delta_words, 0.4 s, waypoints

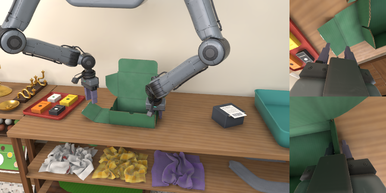R 73 660 1158, 11 90 42, 98 -4 -17, 29. L -272 588 1193, 3 100 -2, 67 -3 -74, 49. Base. Camera 1544, 1 43 90, 100 -1 0

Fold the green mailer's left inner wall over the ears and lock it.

R right 1 down 6 away 1 tipaway 1 L left 38 down 9 away 10 tipnear 1 ccw 18 close 4 B500500500
